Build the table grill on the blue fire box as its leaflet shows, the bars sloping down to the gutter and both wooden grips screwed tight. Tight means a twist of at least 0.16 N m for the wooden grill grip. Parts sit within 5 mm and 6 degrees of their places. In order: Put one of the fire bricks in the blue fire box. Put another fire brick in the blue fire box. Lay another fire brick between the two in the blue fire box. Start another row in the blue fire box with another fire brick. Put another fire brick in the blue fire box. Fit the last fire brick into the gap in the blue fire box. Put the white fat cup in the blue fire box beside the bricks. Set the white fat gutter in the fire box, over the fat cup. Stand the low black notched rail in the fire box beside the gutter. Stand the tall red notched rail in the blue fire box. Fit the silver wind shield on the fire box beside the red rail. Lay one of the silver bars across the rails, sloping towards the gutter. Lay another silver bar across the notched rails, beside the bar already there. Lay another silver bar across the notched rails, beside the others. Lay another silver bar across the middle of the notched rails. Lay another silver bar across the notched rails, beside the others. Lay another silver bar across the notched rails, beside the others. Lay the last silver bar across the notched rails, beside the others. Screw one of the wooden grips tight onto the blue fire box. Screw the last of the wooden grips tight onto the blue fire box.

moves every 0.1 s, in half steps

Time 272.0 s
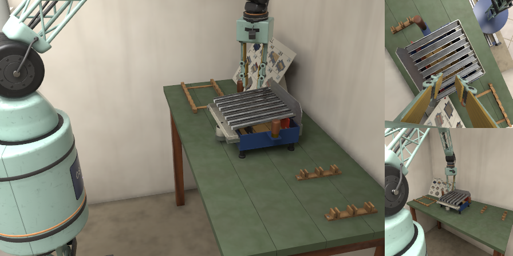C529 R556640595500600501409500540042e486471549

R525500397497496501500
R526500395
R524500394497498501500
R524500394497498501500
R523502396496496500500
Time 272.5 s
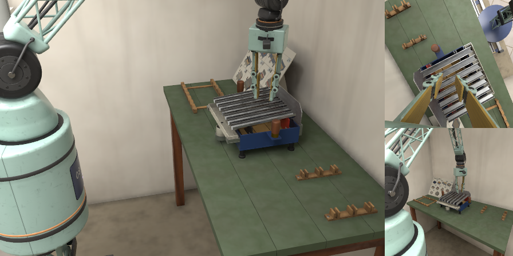C529 R562640567500600502407499538042e491467532

R525504397
R523508400497498501500
R521518413497498501500
R516530433
R508538466
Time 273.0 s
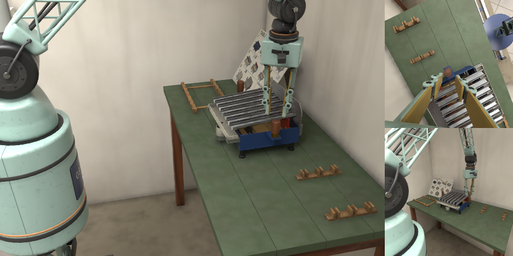C529 R568644542499600501407499536042e498468518

R502540489
R499536502
R499532502
R500530500
R500528500
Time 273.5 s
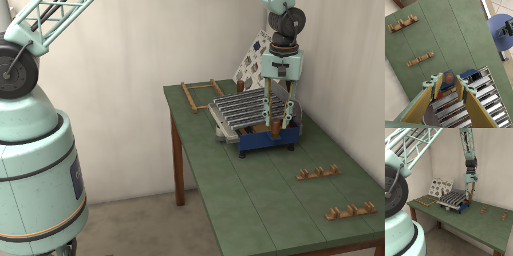C529 R568653541499600500407499536042e503473520

R500516500
hold
hold
R500498500500500500476
R500500500
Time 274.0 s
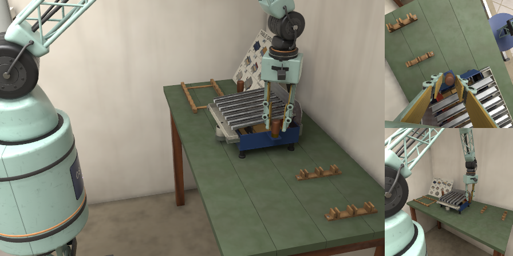C529 R568655541500600500407500536042e503475520

hold
hold
hold
hold
R503500499499504497500
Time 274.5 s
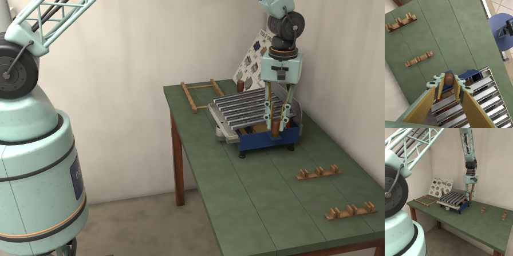C529 R568655541499600500407499536028e503475520

R503500499499532497500
R503500499500564500500
R504500500500556500500
R504500500500526500500
R503500499499508497500
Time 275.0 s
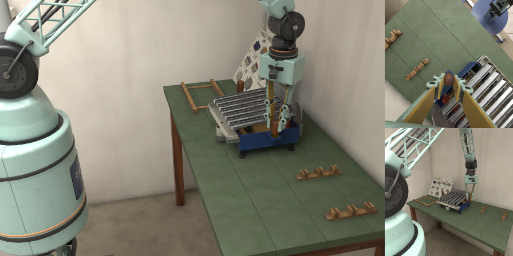C529 R568655541499600500423499564028e504475520

hold
hold
R503500499500502500514
hold
hold
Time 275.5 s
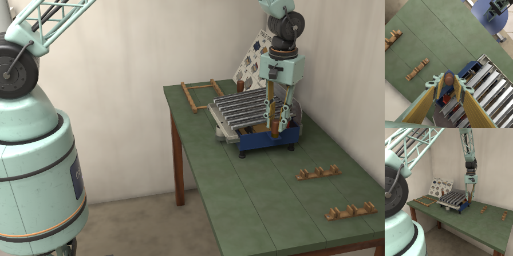C529 R568655541500600500424500565039e503475520

hold
hold
hold
R500482500500500500518
R500462500
R499442502
